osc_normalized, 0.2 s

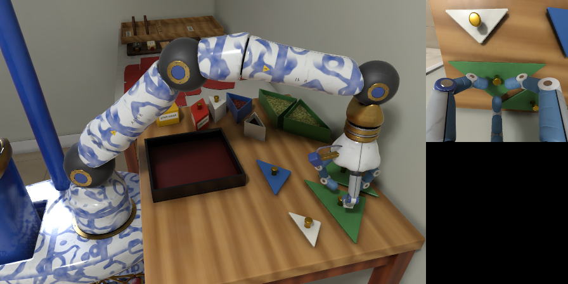R 583 -213 899, 1 0 -100, 42 91 0, 32, tips 0 -24 132, 21 11 132, -21 12 132. Base. Camera 208 -649 1384, 18 81 -56, 97 -23 -2

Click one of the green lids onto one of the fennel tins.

[0.001, -0.006, -0.008, 0.000, 0.000, 0.000, 0.55, 0.000, 0.000, 0.000, 0.000, 0.000, 0.000, 0.000, 0.000, 0.000, 0.000, 0.000, 0.000]
